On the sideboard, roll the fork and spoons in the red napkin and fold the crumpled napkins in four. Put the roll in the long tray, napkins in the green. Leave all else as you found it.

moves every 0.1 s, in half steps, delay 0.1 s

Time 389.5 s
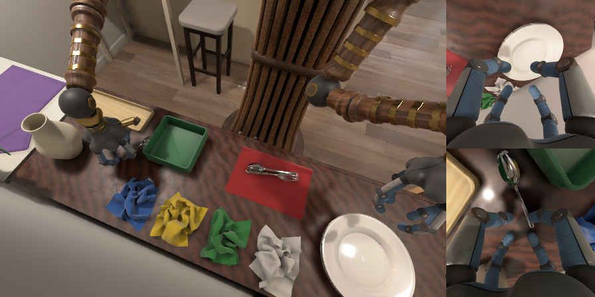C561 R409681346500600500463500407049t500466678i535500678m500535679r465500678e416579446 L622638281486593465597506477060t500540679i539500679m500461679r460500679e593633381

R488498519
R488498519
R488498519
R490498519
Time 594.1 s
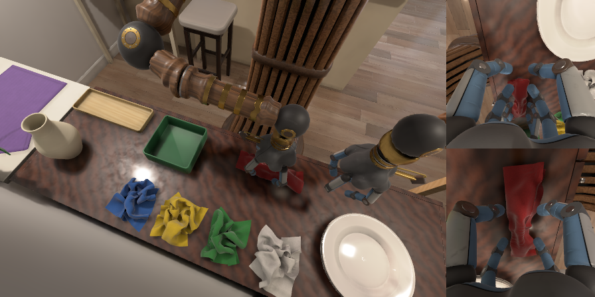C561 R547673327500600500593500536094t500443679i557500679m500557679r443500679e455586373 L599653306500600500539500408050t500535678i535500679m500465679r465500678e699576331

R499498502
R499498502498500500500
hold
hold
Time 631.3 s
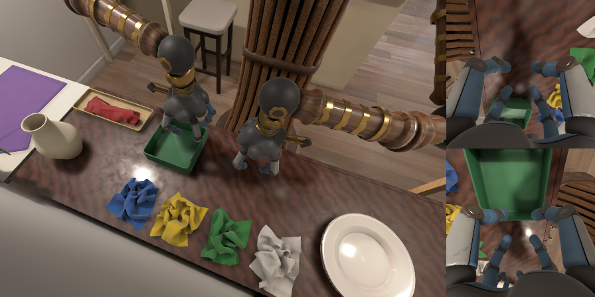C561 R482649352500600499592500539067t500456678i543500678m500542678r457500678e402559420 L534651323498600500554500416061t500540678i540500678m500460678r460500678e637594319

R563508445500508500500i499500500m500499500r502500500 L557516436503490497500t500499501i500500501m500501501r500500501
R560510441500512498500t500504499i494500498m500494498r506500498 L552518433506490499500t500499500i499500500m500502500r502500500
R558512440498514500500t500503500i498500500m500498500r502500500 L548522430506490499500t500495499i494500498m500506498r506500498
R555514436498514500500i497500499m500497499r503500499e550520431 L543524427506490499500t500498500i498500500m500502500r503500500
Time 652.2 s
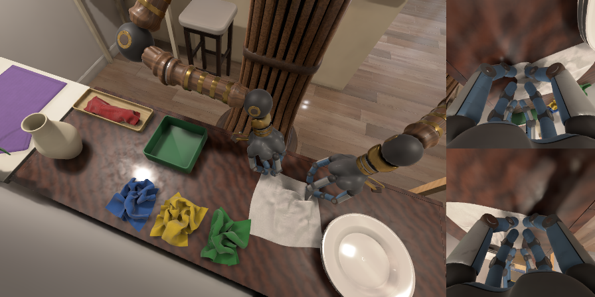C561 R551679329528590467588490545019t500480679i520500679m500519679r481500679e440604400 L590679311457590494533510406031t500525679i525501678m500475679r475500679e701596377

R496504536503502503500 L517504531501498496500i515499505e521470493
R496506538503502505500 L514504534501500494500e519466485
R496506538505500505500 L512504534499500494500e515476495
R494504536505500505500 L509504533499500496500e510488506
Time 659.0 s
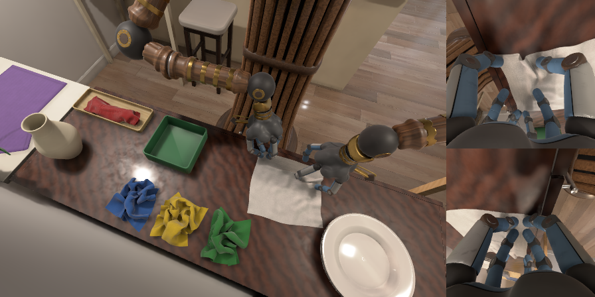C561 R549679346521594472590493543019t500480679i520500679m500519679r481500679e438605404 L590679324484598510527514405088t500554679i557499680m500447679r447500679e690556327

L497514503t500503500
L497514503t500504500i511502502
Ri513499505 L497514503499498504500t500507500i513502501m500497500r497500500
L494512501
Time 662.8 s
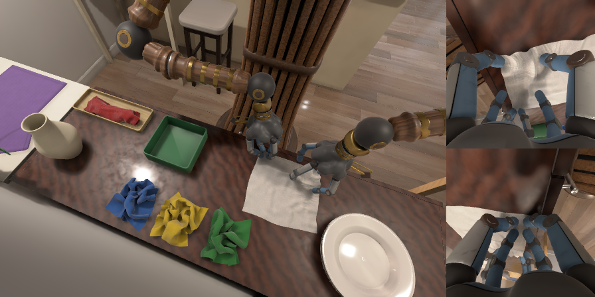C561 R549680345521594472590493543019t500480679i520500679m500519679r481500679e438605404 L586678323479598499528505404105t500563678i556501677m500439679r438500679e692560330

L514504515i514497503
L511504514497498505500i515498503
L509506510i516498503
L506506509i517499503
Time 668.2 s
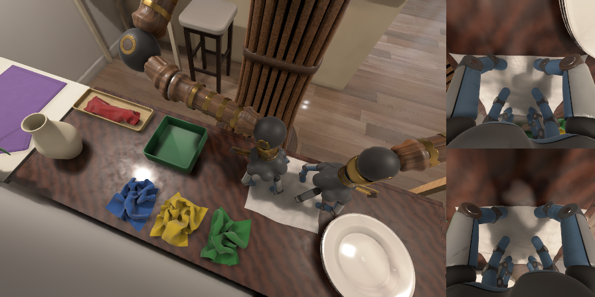C561 R546679320515599495589489544078t500451678i549500679m500549679r451500679e450596381 L586680306485599505542511410078t500548678i548499678m500451679r451500679e684558323

Rt500501500i498500500m500498500r502500500 Lt500500501i499501501m500502500r502500500
Rt500503500i495500499m500495499r505500499 L500504502t500497499i495501499m500506498r506500498
R497504505t500507498i489500497m500489497r511500497 Lt500492498i488501497m500513496r513500496
R497504505t500510497i485500495m500485495r515500495 L503504503t500488496i483501494m500518494r518500494
R497502505t500509498i487500496m500487496r513500496 L503502503t500490497i486500495r514500496
Rt500506499m500491498r509500498 L503500503t500492498i490500497m500510497r510500497
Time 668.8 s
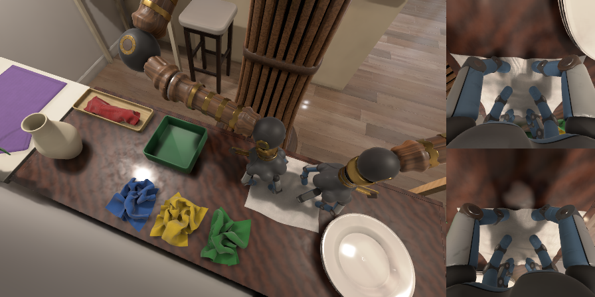C561 R545680320515599495589489544061t500458676i539500676m500539676r461500676e449596382 L586680306485599505542511410058t500540676i537500675m500463675r463500675e685558323

R497500503t500502501i498500501m500498501r502500501 Lt500497501i497500501m500503501r502500501
R495500503t500493504i510500505m500509505r491500505 L500498502t500507504i511500506m500488506r489500506
Rt500497502i504500503m500504503r496500503 L502500500t500506503i508500505m500492505r492500505
R495500503t500501500i496500499m500496499r504500499 Lt500500501i499500501m500501501r502500501
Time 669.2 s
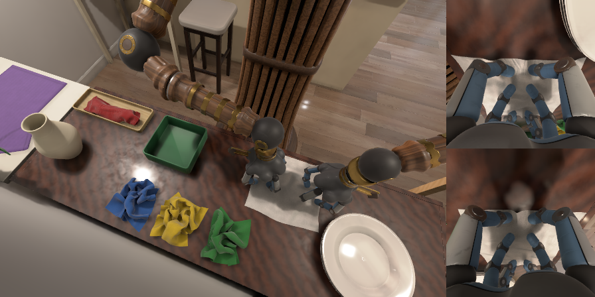C561 R545680321515599495589488544051t500464676i535500676m500534676r466500676e449596382 L587680306485599505542511410047t500535676i532500675m500469675r468500675e685558323

R495502503t500507498i487500496m500487495r513500495 L504502501t500494498i489500496m500513495r513500495
R495502503m500488496r512500496 Lt500492498i486500495m500516494r515500494
Rt500503500i496500499m500496499r504500499 L502502502t500493498i488500496r512500496
R497500503t500503500i496500500m500496500r504500500 Lt500495499m500507498
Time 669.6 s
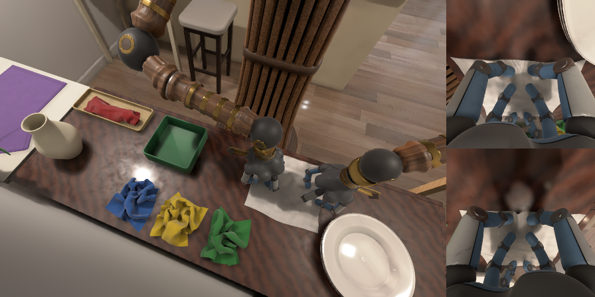C561 R544681321515599495589488544039t500468675i528500674m500527674r473500674e448596383 L588681305485599505542511410037t500531675i526500674m500475674r474500674e685558324

R497500505t500501501i499500501m500500501r500500501 L502498502t500498501i499500501m500501501r501500501
R495500505t500503499i496500499m500496499r504500499 L502498502t500497500i498500500m500502500r502500500
Rt500501500i499500500m500499500r501500500 L502498502t500507504i510500506m500489506r489500506
R497500503t500503500i496500499m500496499r504500499 L502500502t500506503i509500505m500490505r491500505
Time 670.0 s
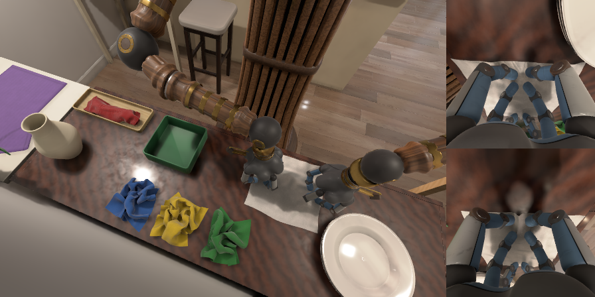C561 R543681321515599495589488544034t500471675i525500675m500524674r476500674e448596384 L588681305484599505542511410027t500526675i521500673m500480673r480500673e686558324

R497500503t500503500i496500499m500496499r504500499 L502500502t500502502i502500502m500498502r498500502
Rt500503500i495500499m500495499r505500499 Lt500496499i491500496m500510496r510500496
Rt500503499i496500499m500496499r504500499 Lt500493497i487500493m500515493r515500493
Rt500503499i496500499m500496499r504500499 Lt500504503i507500503m500493503r493500503
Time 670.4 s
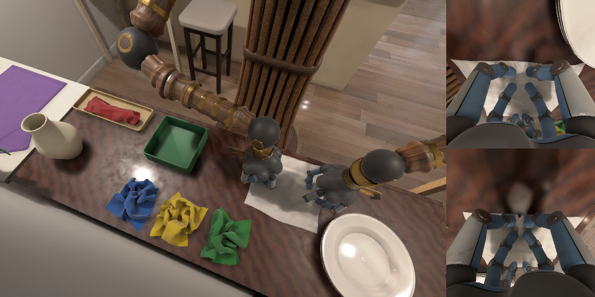C561 R543681321515599495589488544027t500474675i522500674m500521673r479500673e447596384 L589681305484599505542511410034t500527676i525500676m500474677r474500677e686558324

Rt500493505i511500506m500512506r488500506
Rt500493504i512500506 Lt500509505
Rt500492504 Lt500508504
Rt500493503i505500502 Lt500508504i506500503
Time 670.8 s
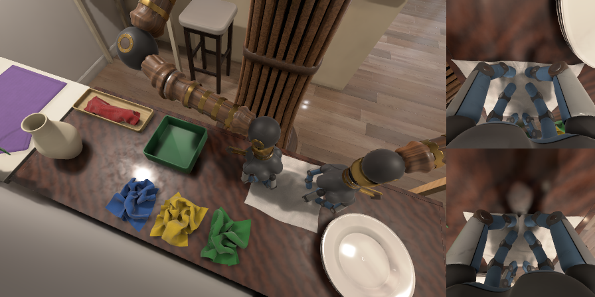C561 R543681322515599495589488544032t500474677i526500677m500526677r474500677e447596384 L589681305484599505542511410036t500526677i527500677m500471678r471500678e686558324

Rt500493503i505500502 Lt500509504
Rt500493503i505500502 Lt500510504i507500503
Rt500492503i506500502 Lt500510504
Rt500492503 Lt500511504i507500503
Rt500492504 Lt500511504i508500503
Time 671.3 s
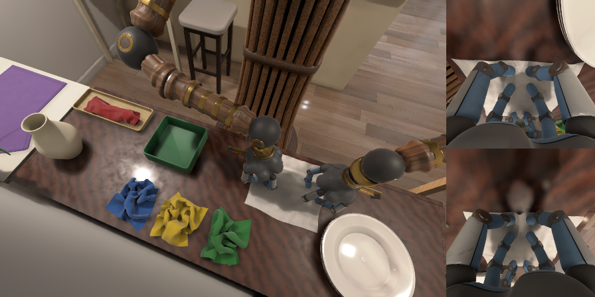C561 R543680321515599495589488544039t500472678i529500678m500530679r470500679e448596384 L589680305485599505542511410039t500528678i528500678m500469679r470500679e686557324

Ri505499502 Lt500511504
Rt500492504 Lt500511504i508500503
hold
Rt500491503i504499502
Li508500503
Lt500511504
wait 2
R496504501t500492504 L502504500
R496500501 L502502500t500510504
R497496503t500492503 L502498502
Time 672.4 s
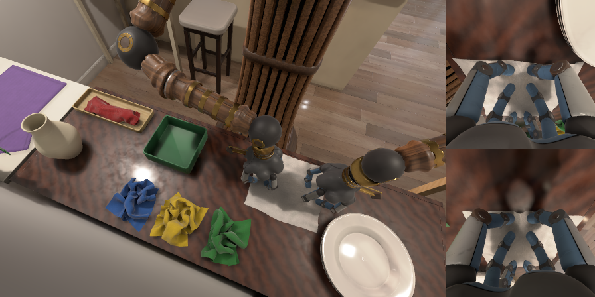C561 R543680321515599495589489544041t500469679i531500679m500530679r470500679e448596383 L588680305485599505542511410043t500531679i531500679m500469679r470500679e686557324

R498494502t500491502i503500500m500503500r497500500 L502494502t500511503i509500502m500497500r497500500
Rt500492501i500500499 L498494502
R500496502t500496500 Lt500507501r497500500
R502498502t500496499i501500499m500504500r496500500 L497498503t500505500i499500498m500497500r497500500
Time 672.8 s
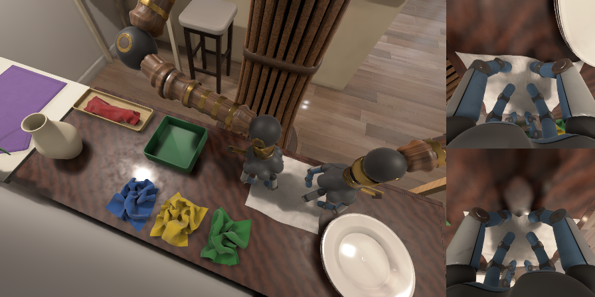C561 R543679321515599495589488544051t500461681i535500680m500532679r468500679e447596383 L589679305485599505542511410053t500540681i539500681m500467679r468500679e687557324

R502498502t500501498 L495498503i497500498m500497500r496500500
R502498502i504500500m500505500r495500500 L495498503t500503499i499500498m500495500r496500500
R502498502i504500500 L495498503t500499498r496500500
R504498501t500499499i505500500m500505500r495500500 Lt500497498i503500499m500495500r496500500
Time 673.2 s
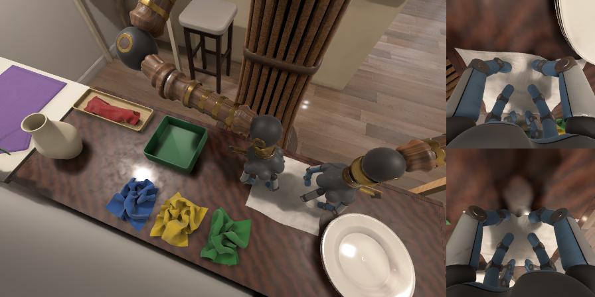C561 R544679321515599495589488544057t500460680i536500679m500536679r464500679e448596383 L588679305485599505542511410061t500545681i538500679m500464679r464500679e686557324

Rt500499499m500503500r497500500 L497498503i503500500m500496500r496500500
R502498502t500497500i505500500m500505500r495500500 L495498503t500500499i504500500m500495500r495500500
R502498502t500498500i503500500m500503500r497500500 L495498505i504500500
R502498502t500495500i505500500m500505500r495500500 L495498505t500504500i505500500m500496500r495500500
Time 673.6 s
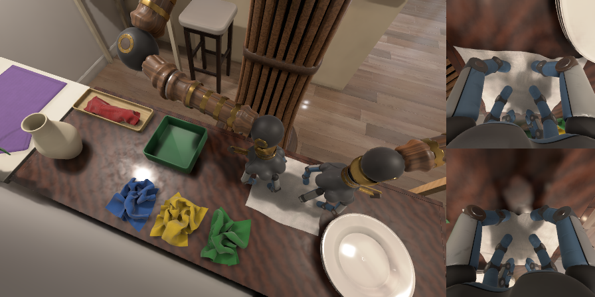C561 R545678321515599495589488544062t500459679i541500679m500541679r459500679e448596382 L587679306485599505542511410064t500542679i541500679m500459679r459500679e686557323

R502500502t500498500i502500500m500502500r498500500 Lt500503500i503500500r497500500
R504500501t500495500i505500500m500505500r495500500 L497498503t500504500i505500500m500495500r495500500
Rt500498500i503500500m500503500r497500500 L495498503i503500500m500497500r497500500
R502498502t500496500i504500500m500504500r496500500 Lt500503500i504500500m500496500r497500500
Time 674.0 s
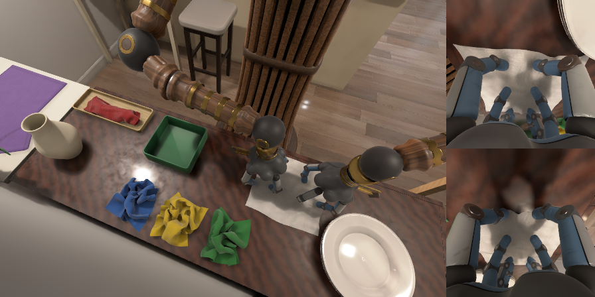C561 R545679320515599495589488544071t500455679i545500679m500545679r455500679e449596382 L586679306485599505542511410072t500546679i546500679m500454679r454500679e685557323

Li502500500r498500500
Rr498500500 L498498502
R498498502
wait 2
R500498502500502500500 L500498502
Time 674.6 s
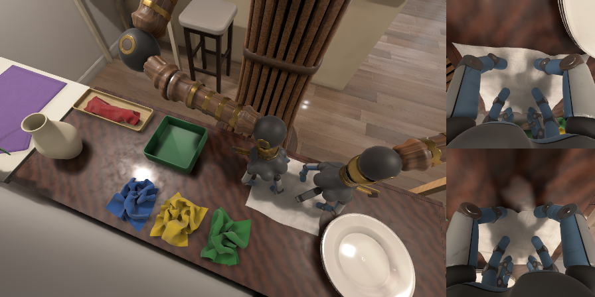C561 R546678320515599495589488544078t500451679i549500679m500549679r451500679e449596382 L586679306485599505542511410079t500549679i549500679m500451679r451500679e685557323

R504498501 L502498500500502500500
R508500500498502500500 L503500497500504500500
R510500500498504500500 L505500495500504500500
R515500501500506500500 L506500492500506500500
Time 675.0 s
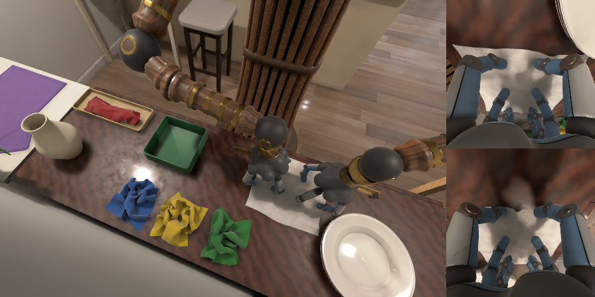C561 R547678320515599495589488543078t500451679i549500679m500549679r451500679e450596381 L586679306485599505541511410079t500549679i549500679m500451679r451500679e685557323

R514502499500506500500 L507502494500506500500
R508504500500504500500 L505502497
R502504502 L502502500
L498504502
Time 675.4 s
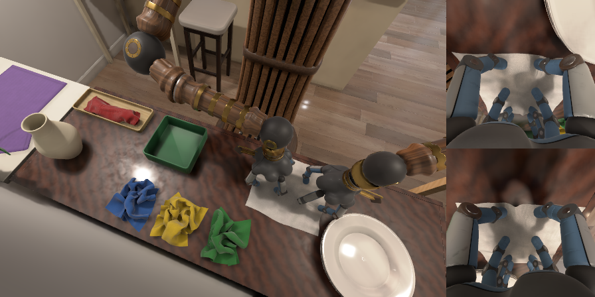C561 R550679320515599495591489539078t500451679i549500679m500549679r451500679e453597380 L588679304485599506538512408079t500549679i549500679m500451679r451500679e685556323

R498504502
L499504504
hold
Ri501500500 L498504502500500500500t500501501i501500501
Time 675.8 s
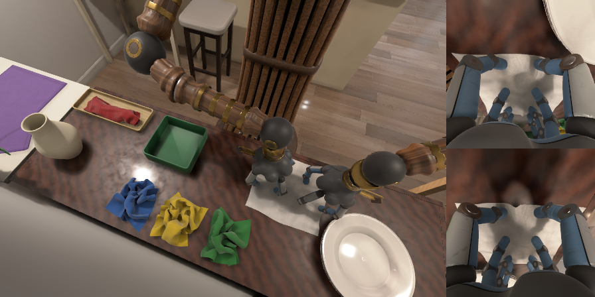C561 R550679320514599495591489539078t500451678i549500679m500549679r451500679e453597380 L588680304485599506538511408079t500549679i549500678m500451679r451500679e685556323

hold
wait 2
R499504504t500500501i499500500m500499500r502500500 L501506504t500500501i499501501m500502500r501500500
Rt500502500i496500499m500495499r505500499 Lt500497499i496501499m500504499r505500499
R497506505t500503499i494500498m500493498r507500498 L501508504t500496499i494501499m500506499r507500499
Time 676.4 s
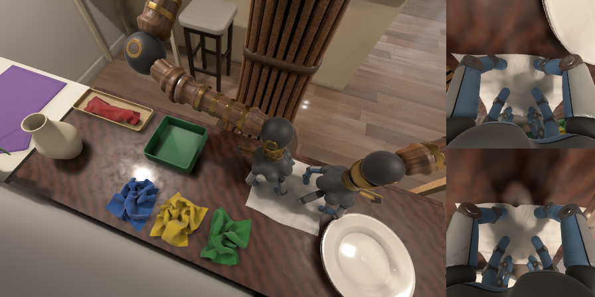C561 R550680319514599494591489539077t500452678i549500678m500549679r451500679e453597380 L588680304486599505538510408078t500548679i549499679m500451679r451500679e685556322

Rt500504499i494500499 L500508502t500495499i495501499m500506499
R499506506m500496499r504500499 L501506504r504500499
R499506506 L501506506i497500499r503500499
R499506506t500502500i498500500m500498500r502500500 L501506506t500497500i497500500m500502500
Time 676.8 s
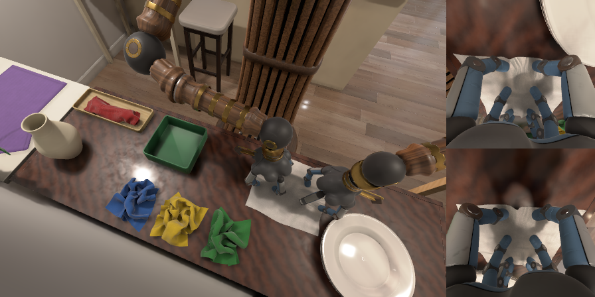C561 R549680319514599494591490539067t500455677i543500677m500542677r458500677e453597381 L588680303486599505538510408067t500543678i543500677m500457678r457500678e685556323

R497506507 L501506506m500502500r502500500
Rm500498500 L503506505r502500500
Rt500501501i499499500r502500500e496498501 Lt500498500i499500500m500502499r502500500
R497504505 L503506503i499500500m500502499
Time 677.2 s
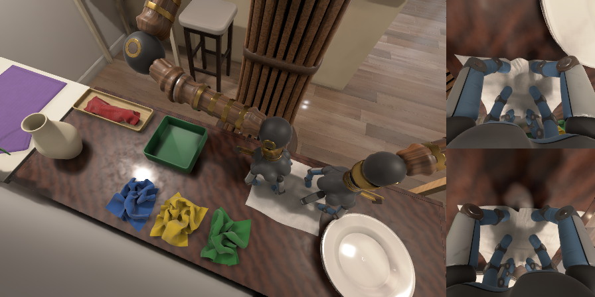C561 R549680320514599494591490539063t500458677i541501677m500540677r459500677e452597381 L589680303485599505538510408062t500540677i539500677m500459678r460500677e685556323

Ri499499500m500499500 Li499501500r502500500
Rt500501501i498500500m500498500r502500500 Lm500502500
Lt500500501
Ri498500500m500498500 Li499501501r501500500
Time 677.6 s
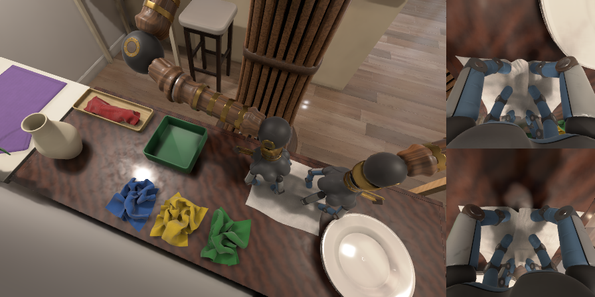C561 R548680320514599494591490539059t500460677i539500677m500538677r462500677e452597381 L589680303485599505538510408058t500538677i538500677m500461677r462500677e685556323

Rt500501500i498500500m500498500r502500500 Lt500499501
Ri499500500m500499500r501500500 Li499500500m500501500r501500500
R499506506t500501500i499500500m500499500r502500500 L501506506t500499500i499500500m500502500r502500500
Ri499500500m500499500 Lt500499500i499500500
R497504507 L503506505
Rt500501501i499500500m500499500 Lr501500500
R497504505m500499500r501500500 Lt500500501i499501500m500501500
